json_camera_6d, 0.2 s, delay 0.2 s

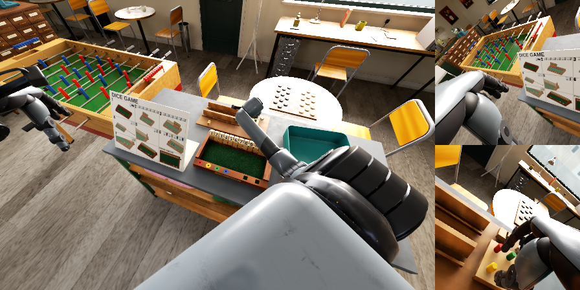R 187 -147 889, 2 54 84, 43 -76 48, 18, tips 17 23 123, 26 70 125, 6 44 75, -13 40 67. L -363 -39 362, 0 59 81, 56 67 -49, 96, tips 17 13 122, 29 -106 123, 6 -107 125, -18 -107 121. Base. Head -34 54. Camera 707, 0 -59 -81
{"right": {"position": [0.187, -0.147, 0.889], "rotation": [-0.902, -0.354, 0.248, 0.432, -0.762, 0.482], "gripper": 0.018, "thumb": [0.017, 0.023, 0.123], "index": [0.026, 0.070, 0.125], "middle": [0.006, 0.044, 0.075], "ring": [-0.013, 0.040, 0.067]}, "left": {"position": [-0.363, -0.039, 0.362], "rotation": [0.829, -0.453, 0.329, 0.560, 0.671, -0.486], "gripper": 0.096, "thumb": [0.017, 0.013, 0.122], "index": [0.029, -0.106, 0.123], "middle": [0.006, -0.107, 0.125], "ring": [-0.018, -0.107, 0.121]}, "base": [0.000, 0.000, 0.000], "head": [-0.594, 0.943]}

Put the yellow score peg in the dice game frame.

{"right": {"position": [0.187, -0.145, 0.891], "rotation": [-0.902, -0.356, 0.245, 0.432, -0.765, 0.477], "gripper": 0.018, "thumb": [0.017, 0.023, 0.123], "index": [0.025, 0.070, 0.125], "middle": [0.006, 0.044, 0.074], "ring": [-0.013, 0.041, 0.066]}, "left": {"position": [-0.363, -0.039, 0.362], "rotation": [0.828, -0.453, 0.329, 0.560, 0.671, -0.486], "gripper": 0.096, "thumb": [0.017, 0.013, 0.122], "index": [0.029, -0.106, 0.123], "middle": [0.006, -0.107, 0.125], "ring": [-0.018, -0.107, 0.121]}, "base": [0.000, 0.000, 0.000], "head": [-0.593, 0.942]}
